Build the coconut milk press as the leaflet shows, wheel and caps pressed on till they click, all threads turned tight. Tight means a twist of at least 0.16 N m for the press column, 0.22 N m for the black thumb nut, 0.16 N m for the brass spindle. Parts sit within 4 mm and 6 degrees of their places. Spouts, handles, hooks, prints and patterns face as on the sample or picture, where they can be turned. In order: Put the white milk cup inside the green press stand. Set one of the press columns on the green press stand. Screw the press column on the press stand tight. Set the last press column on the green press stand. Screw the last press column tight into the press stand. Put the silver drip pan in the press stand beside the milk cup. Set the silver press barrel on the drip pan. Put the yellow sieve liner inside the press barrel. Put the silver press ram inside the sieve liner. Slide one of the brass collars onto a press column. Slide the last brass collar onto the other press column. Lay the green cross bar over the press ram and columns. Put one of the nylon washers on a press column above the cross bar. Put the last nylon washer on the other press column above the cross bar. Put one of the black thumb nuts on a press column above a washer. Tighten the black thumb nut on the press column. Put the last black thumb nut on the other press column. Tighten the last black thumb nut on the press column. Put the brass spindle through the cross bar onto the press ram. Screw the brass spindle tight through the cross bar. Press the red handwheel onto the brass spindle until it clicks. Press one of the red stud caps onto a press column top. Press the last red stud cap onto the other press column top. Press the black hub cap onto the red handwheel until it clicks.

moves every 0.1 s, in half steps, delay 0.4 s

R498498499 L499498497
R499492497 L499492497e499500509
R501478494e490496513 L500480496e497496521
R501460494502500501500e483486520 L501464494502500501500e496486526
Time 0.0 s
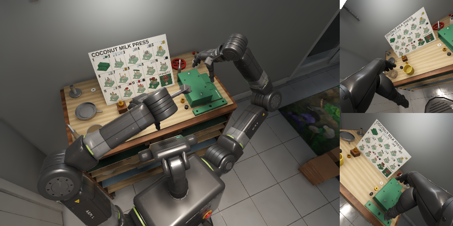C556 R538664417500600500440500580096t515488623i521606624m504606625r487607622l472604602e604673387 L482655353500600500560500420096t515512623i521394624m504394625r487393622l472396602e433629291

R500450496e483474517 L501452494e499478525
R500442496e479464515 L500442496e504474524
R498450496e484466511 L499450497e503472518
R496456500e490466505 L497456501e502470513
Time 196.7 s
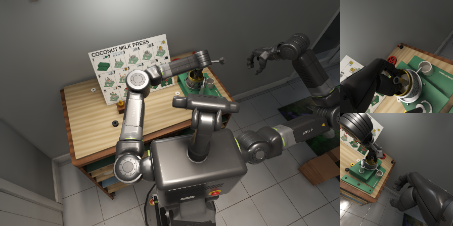C556 R596664423500600500463500593028t515525624i524568625m507568625r490540566l478540559e653659357 L538703452499600501506501400015t514469625i524440625m506438625r490457556l478458551e469656389

hold
Lt502487496i498509497m500504498
Lt501496499i499503499m500501499
Lt500501500i500499500m500499500
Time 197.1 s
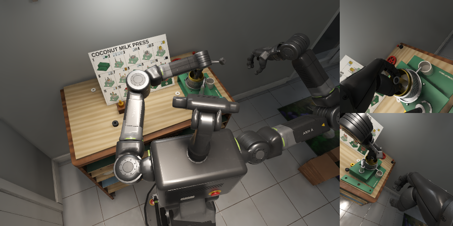C556 R596664423500600499463500593028t515525624i524568625m507568625r490540566l478540559e653658357 L538703452499600500506501400016t514470625i524439626m506438625r490457556l478458551e469656389

Lt500501500i500499500m500499500
Lt500502500i500499500m500498500
L498494496t500502500i500498500m500498500
L498486496t500505500i500494500m500494500r500501501l500501501
L498474496t501508500i500489499m500491500r500502504
L497464498t501506499i499491499m500493500r500501503l501502505
L492462493i500496500m500497500r500501507l501501503
L472470481l501501503
L450484467500498500500l500501504
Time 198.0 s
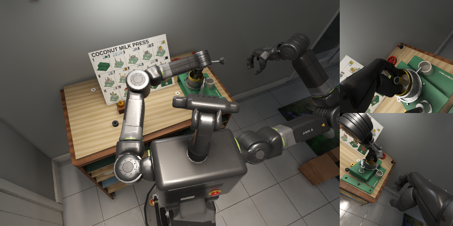C556 R596664423500600499463500593028t515525624i524568625m507568625r490540566l478540559e653659357 L538702452499600501506501400023t514473625i524436626m506434625r490457556l478458551e469656389

L432494457500494500500r500500502e431486491
L426502453500490500500r500500502l500500503e427486486
L434514458500492500500
L452530467498492499500l501500501
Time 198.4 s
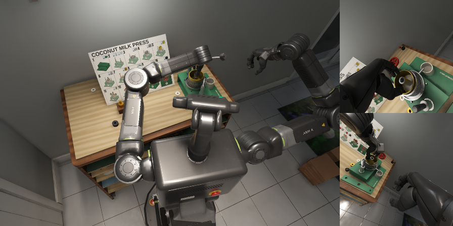C556 R596664423500600499463500593028t515525624i524568625m507568625r490540566l478540559e653658357 L534695450499600501506501400036t515478624i524428625m506428625r490459564l479460555e462652388

L473548479498492499500
L488564486498492499500
L501582482498490499500
L508594475500490500500e516540512
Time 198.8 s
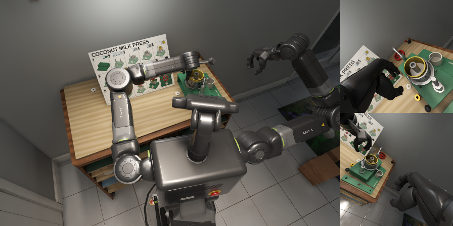C556 R596663423500600500463500593028t515525624i524568625m507568625r490540566l478540559e653659357 L521696442499600502511502401036t515479624i524428626m506428625r490459566l478461559e450651386

L511590469500492500500
L509574470500494500500
L505554480
L501532491
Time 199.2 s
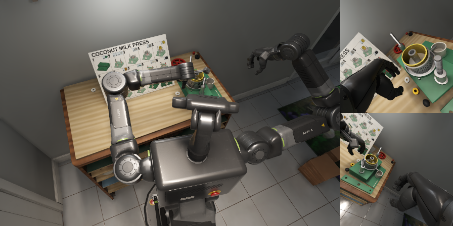C556 R596663423500600500464500593028t515525624i524568625m507568625r490540566l478540559e653659357 L519712437500600500519500402036t515479624i524428626m506428625r490459566l479461559e448660388

L500516496
L499504497
hold
hold
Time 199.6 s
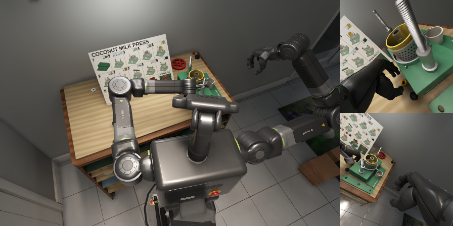C556 R596663423500600500463500593028t515525624i524568625m507568625r490540566l478540559e653659357 L520726432500600500522500403035t515479624i524428626m506428625r490459566l479461559e449666389

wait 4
L497498501
hold
L498498499
hold
hold
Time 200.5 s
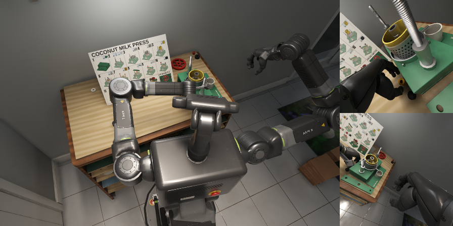C556 R596663423500600500463500593028t515525624i524568625m507568625r490540566l478540559e653659357 L521729432500600500522500403035t515479624i524428626m506428625r490459566l479461559e449667389

L499504497
L501510498
L501520498
L498526499
L497524498
L497516498
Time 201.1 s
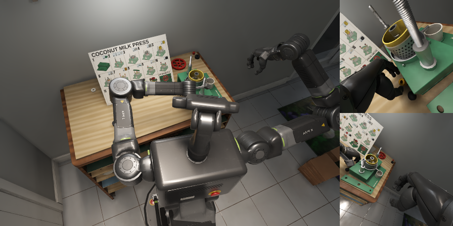C556 R596663423500600500463500593028t515525624i524568625m507568625r490540566l478540559e653659357 L521729432500600500522500403035t515479624i524428626m506428625r490459566l479461559e450668389

hold
hold
L501498498
hold
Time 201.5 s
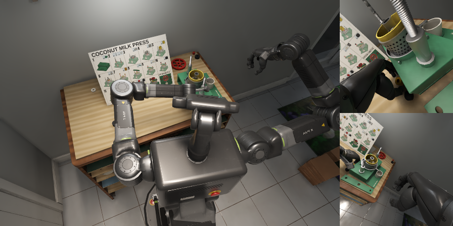C556 R596663423500600500463500593028t515525624i524568625m507568625r490540566l478540559e653659357 L521734432500600500522500403035t515479624i524428626m506428625r490459566l479461559e450670389

hold
hold
L498500496t500496501i500506500m500505500e506494501
hold
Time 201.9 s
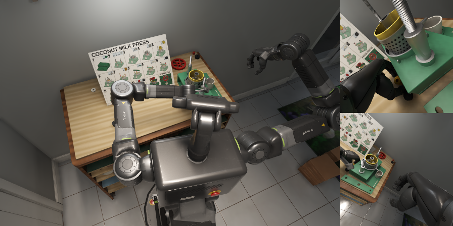C556 R596663423500600500463500593028t515525624i524568625m507568625r490540566l478540559e653659357 L521735432500600500522500403035t515479624i524428626m506428625r490459566l479461559e450671389

L499498497i500506500m500505500
Lt500495500i500506500m500505500
L499498497t500494500i500506500m500505500
Lt500494500i500506500m500505500
Lt500495500i499506500m500505500
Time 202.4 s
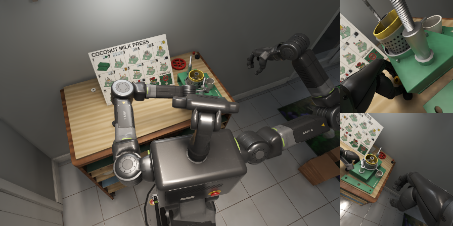C556 R596663423500600499463500593028t515525624i524568625m507568625r490540566l478540559e653659357 L521735432500600500522500403028t515476625i524433626m506432625r490459566l479461559e450670389

Lt500498499i499502499m500500499
Lt501492498i499504499m500502499r500500499
Lt501486496i499506498m500504498r500500497l500500498
Lt502483495i499508497m500507497l501500497
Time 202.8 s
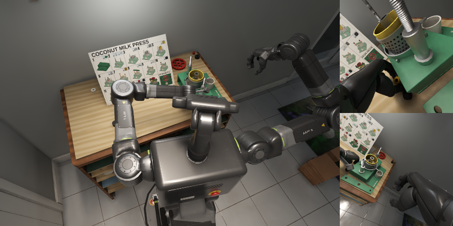C556 R596663423500600500463500593028t515525624i524568625m507568625r490540566l478540559e653659357 L521735432500600500522500403018t515471625i524439626m506437626r490459566l479461559e450670389

Lr500500497
L498496499i498509497m500507497r500500497l501499497
L498492499t501485496
L498482499r500500497l500500498
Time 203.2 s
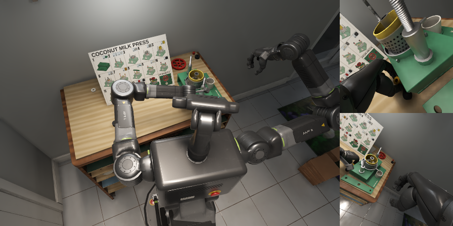C556 R596663423500600500463500593028t515525624i524568625m507568625r490540566l478540559e653659357 L521735432500600500522500403016t515470625i524439626m506438625r490459564l479461558e450670389

L498472499r500500497l500500498
L494452506
L491432515r500499497l500499498
L486414524e494456494
